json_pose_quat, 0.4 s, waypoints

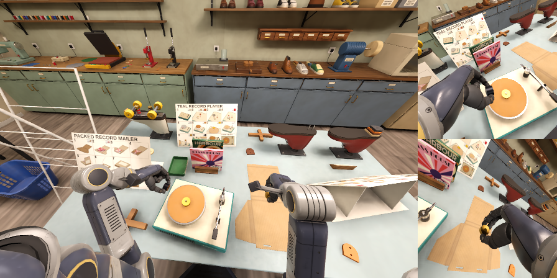R 364 -199 238, -1 0 -100, 98 -21 -1, 19, tips 15 29 125, 24 63 126, 6 62 126, -10 43 56, -22 42 51. L 365 192 238, -10 -41 -91, -97 23 1, 9, tips 15 -31 124, 15 -65 125, 7 -45 63, -10 -43 55, -22 -42 50. Base. Camera 117 4 737, 72 6 -69, 8 -100 0
{"right": {"position": [0.364, -0.199, 0.238], "rotation": [0.002, -0.779, -0.627, 0.002], "gripper": 0.019, "thumb": [0.015, 0.029, 0.125], "index": [0.024, 0.063, 0.126], "middle": [0.006, 0.062, 0.126], "ring": [-0.010, 0.043, 0.056], "little": [-0.022, 0.042, 0.051]}, "left": {"position": [0.365, 0.192, 0.238], "rotation": [0.172, 0.606, -0.766, 0.131], "gripper": 0.009, "thumb": [0.015, -0.031, 0.124], "index": [0.015, -0.065, 0.125], "middle": [0.007, -0.045, 0.063], "ring": [-0.010, -0.043, 0.055], "little": [-0.022, -0.042, 0.050]}, "base": [0.000, 0.000, 0.000]}

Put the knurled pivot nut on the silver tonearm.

{"right": {"position": [0.365, -0.188, 0.236], "rotation": [0.001, -0.754, -0.657, 0.003], "gripper": 0.003, "thumb": [0.017, 0.043, 0.121], "index": [0.023, 0.055, 0.124], "middle": [0.006, 0.057, 0.124], "ring": [-0.011, 0.043, 0.056], "little": [-0.021, 0.042, 0.051]}, "left": {"position": [0.364, 0.195, 0.239], "rotation": [0.172, 0.606, -0.765, 0.132], "gripper": 0.000, "thumb": [0.016, -0.049, 0.118], "index": [0.018, -0.047, 0.118], "middle": [0.007, -0.044, 0.064], "ring": [-0.010, -0.043, 0.056], "little": [-0.021, -0.041, 0.051]}}
